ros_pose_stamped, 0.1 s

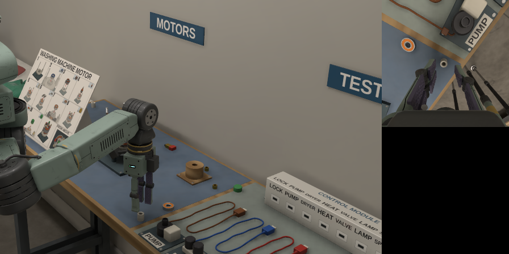R 468 -283 60, 0 0 -100, -87 -49 0, 39. Base. Camera -238 -1306 791, 60 70 -38, 77 -64 4
pose: {position: {x: 0.4682, y: -0.2830, z: 0.0596}, orientation: {x: -0.863, y: 0.505, z: 0.000, w: 0.000}}
gripper: {position: 0.0389}
base: {forward: 0.0000, left: 0.0000, turn_left: 0.000}

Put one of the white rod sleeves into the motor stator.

pose: {position: {x: 0.4683, y: -0.2826, z: 0.0556}, orientation: {x: -0.863, y: 0.505, z: -0.001, w: 0.001}}
base: {forward: 0.0001, left: 0.0000, turn_left: 0.000}
